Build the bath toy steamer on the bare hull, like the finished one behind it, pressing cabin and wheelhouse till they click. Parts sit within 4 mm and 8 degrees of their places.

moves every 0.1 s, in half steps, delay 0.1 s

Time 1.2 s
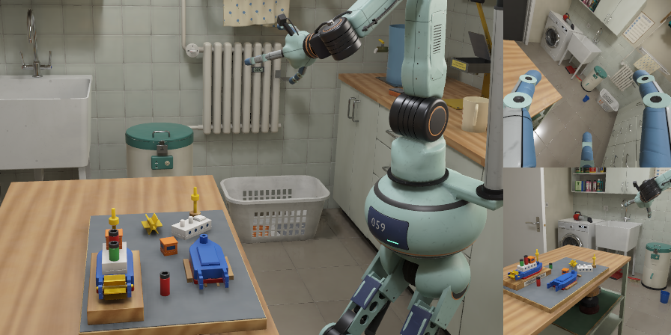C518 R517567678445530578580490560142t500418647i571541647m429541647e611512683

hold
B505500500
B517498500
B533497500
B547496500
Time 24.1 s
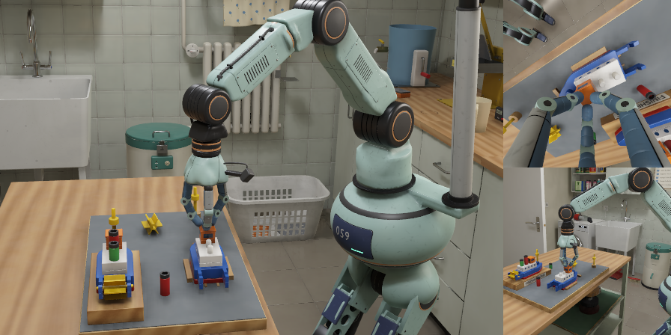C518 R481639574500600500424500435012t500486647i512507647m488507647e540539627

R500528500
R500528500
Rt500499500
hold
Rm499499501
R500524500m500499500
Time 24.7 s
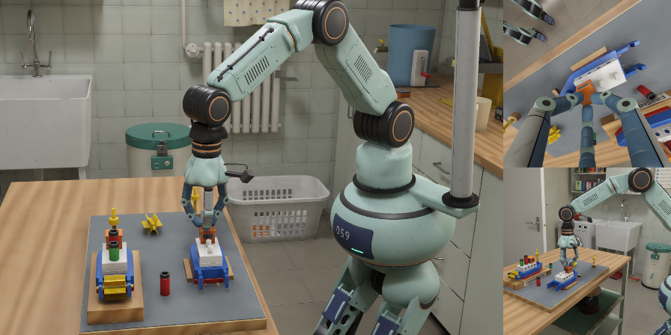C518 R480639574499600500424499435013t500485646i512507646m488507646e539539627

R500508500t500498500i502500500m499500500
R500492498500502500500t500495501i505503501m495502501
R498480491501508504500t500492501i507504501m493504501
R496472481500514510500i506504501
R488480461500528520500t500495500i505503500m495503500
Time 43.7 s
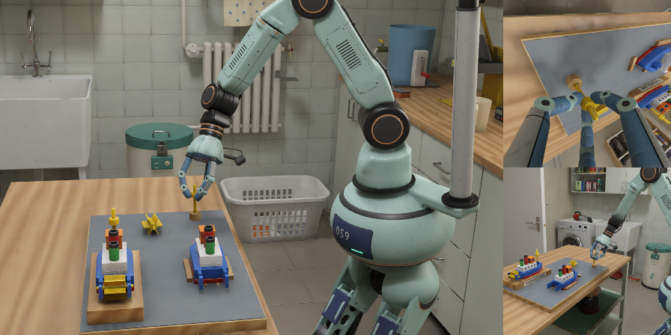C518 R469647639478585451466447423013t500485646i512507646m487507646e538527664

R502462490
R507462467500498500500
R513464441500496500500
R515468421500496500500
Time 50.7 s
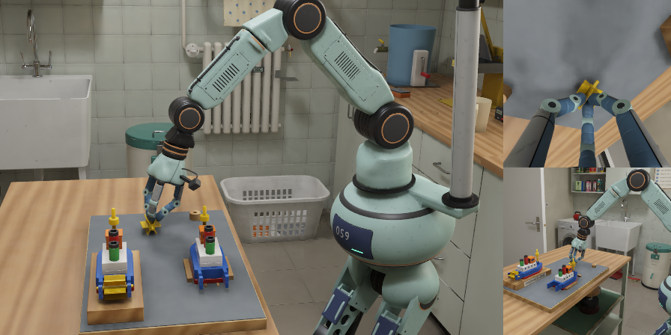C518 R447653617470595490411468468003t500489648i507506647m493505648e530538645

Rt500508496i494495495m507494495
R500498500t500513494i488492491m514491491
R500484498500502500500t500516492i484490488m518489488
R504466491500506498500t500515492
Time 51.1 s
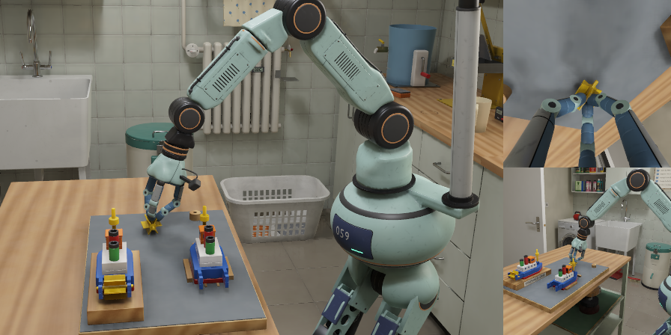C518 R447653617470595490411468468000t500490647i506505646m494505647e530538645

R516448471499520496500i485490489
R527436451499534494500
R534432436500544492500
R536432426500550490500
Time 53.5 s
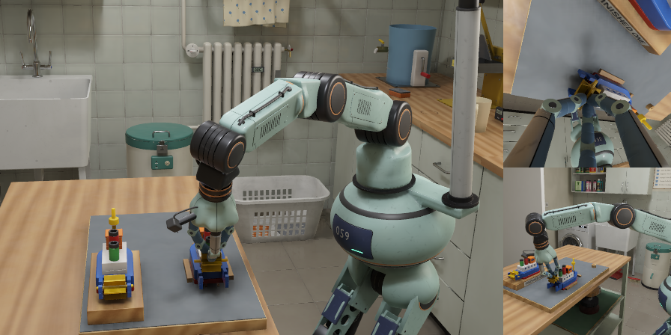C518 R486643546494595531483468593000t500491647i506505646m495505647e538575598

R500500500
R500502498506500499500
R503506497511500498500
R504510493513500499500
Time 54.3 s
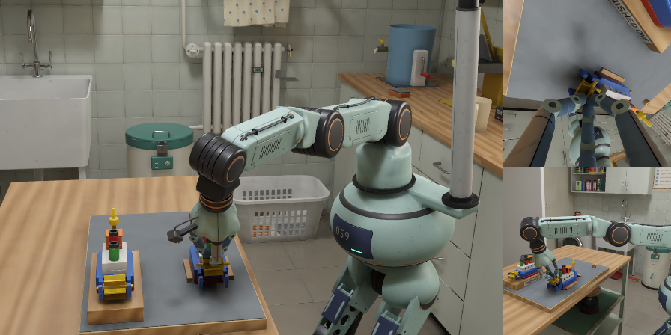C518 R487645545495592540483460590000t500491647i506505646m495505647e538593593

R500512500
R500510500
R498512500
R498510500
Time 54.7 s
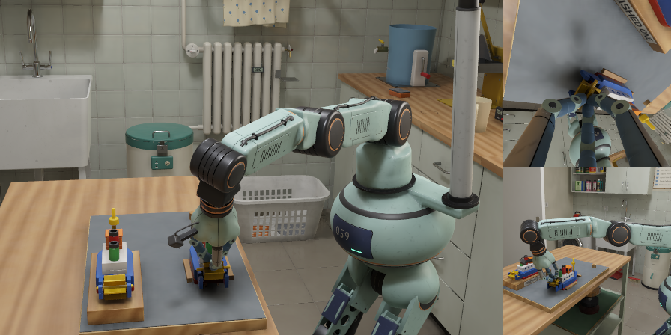C518 R487648545495591540483460590000t500491647i506505646m495505647e538593593

R500512500
R500510500
R500510500
R500510498
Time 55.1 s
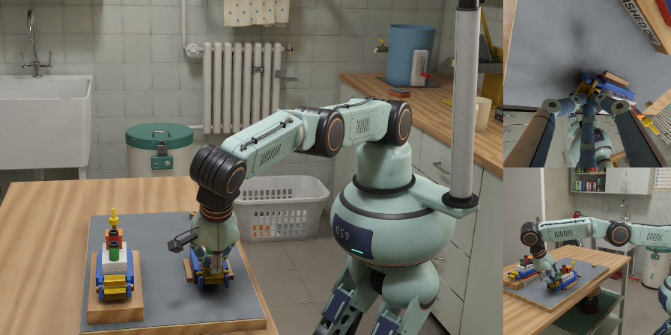C518 R487650545495591540483460590000t500491647i506505646m495505647e538593593

R500512500
R500512500
R500510500
hold
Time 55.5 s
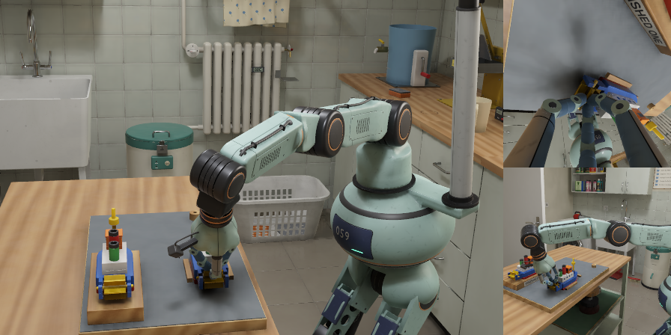C518 R487653545495591540483460590000t500491647i506505646m495505647e538593593

hold
hold
Rt500507496i492495495m508494495
R500498500t500501500i499500500m501500500
Rt500498500i502501500m498501500
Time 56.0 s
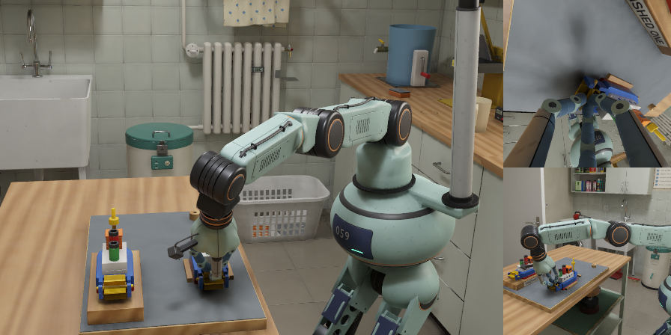C518 R487653545495591540483460590001t500490647i506505646m494505647e538593593

R500496498t500496500i503502500m497502500
R501484494494500499500t500495499i504502499m495502499
R500470492490498498500i504501500
R496450499487498501500t500499499
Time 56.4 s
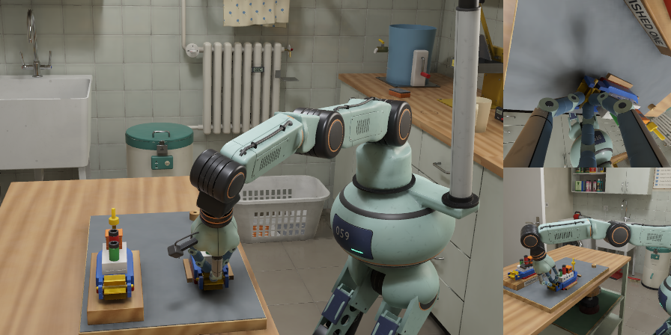C518 R487651544495592539482461590008t500486647i509507646m491507647e538591593

R487438512489498506500t500496500i506502500m494502500
R478434534486498509500t500484500i516508500m484508500
R472438553483498513500t500478500i521511500m479511500
R467440571478498516500
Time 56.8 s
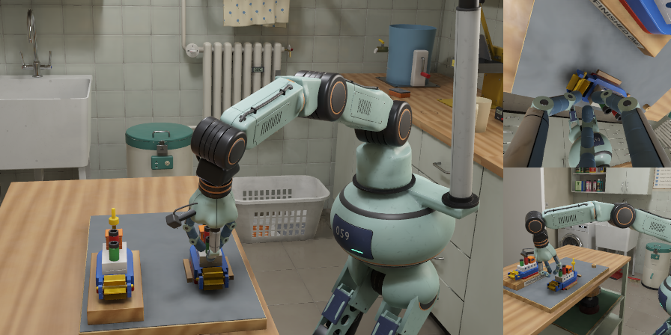C518 R484639547492595530482469593023t500479647i516510646m484510646e538570600

R464446582476496515500
R463450588476496515500
R463456588476496517500i501501500
R461462588476496517500
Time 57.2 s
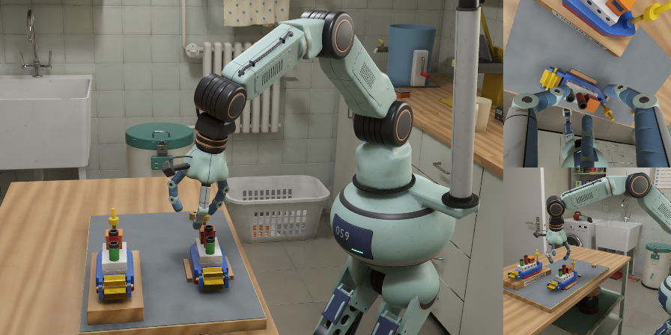C518 R475626565478597511483485597060t500462647i533518646m467519646e544537624

R460466592476496517500
R460470592478496518500
R460472594478496518500
R460480592476496517500
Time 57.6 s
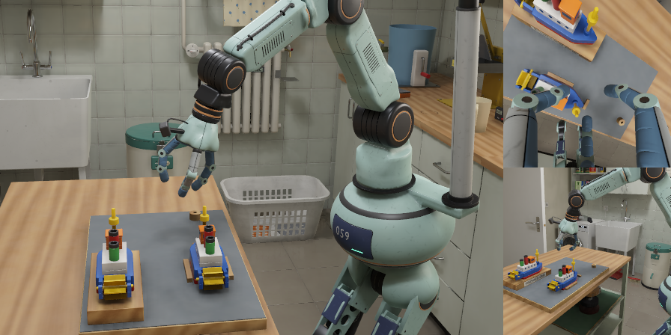C518 R465618584465593492481501598060t500462646i533519646m467519646e551525642

R461486586478496518500
R469498569483498515500
R478510546488498510500
R487512522
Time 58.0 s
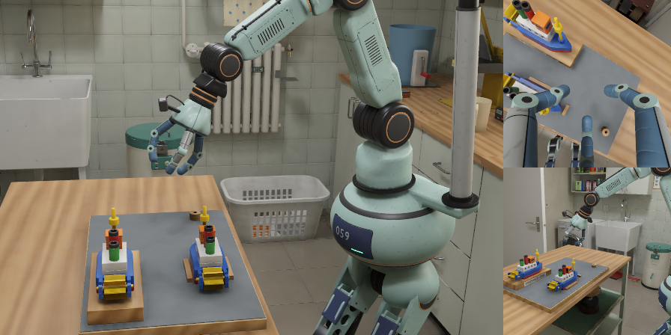C518 R458615600455587479478512597060t500462646i533519646m467519646e555521650

hold
hold
hold
hold
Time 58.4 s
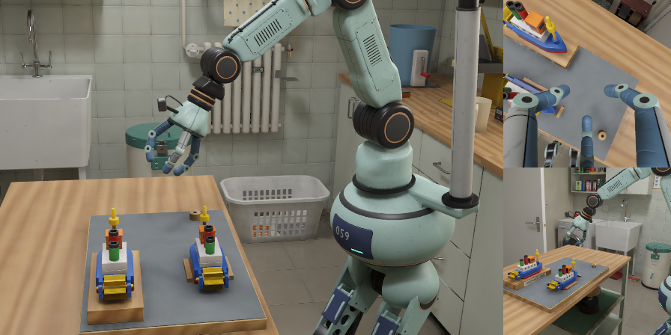C518 R456617603454585477477514596060t500462646i533519646m467519646e554521651

R500500500
hold
hold
hold
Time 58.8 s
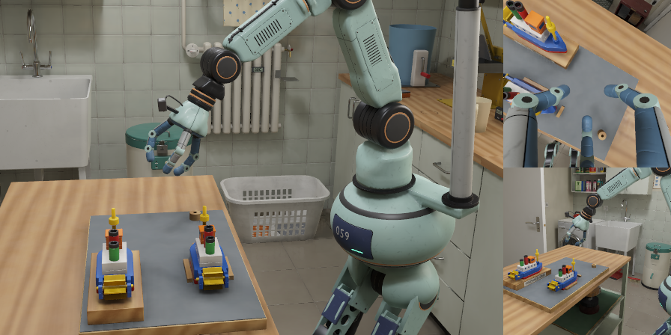C518 R456617603454586477477514596060t500462646i533519646m467519646e554521651

hold
hold
hold
hold
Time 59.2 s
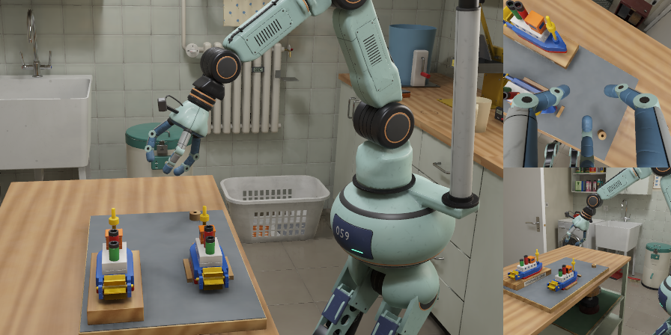C518 R456617603454586477477514596060t500462646i533519646m467519646e554521651

done
